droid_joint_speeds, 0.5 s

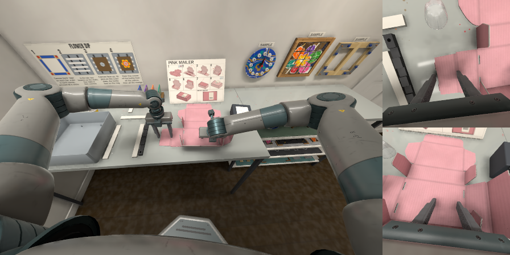R joints 84 22 -110 116 -137 75 -80, 603 -42 819, 50 5 -86, 10 -100 0, 66. L joints 85 42 -103 104 -97 72 -111, 586 218 815, 1 -5 -100, 11 -99 5, 66. Torso joints 692. Base. Camera 132 9 1415, 66 7 -74, 11 -99 0

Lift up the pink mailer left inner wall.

[0.00, 0.00, 0.00, 0.00, 0.00, 0.00, 0.00, 0.48, 0.02, -0.02, 0.02, 0.01, 0.02, 0.03, 0.02, 0.49, 0.000, 0.000, 0.000, 0.000]
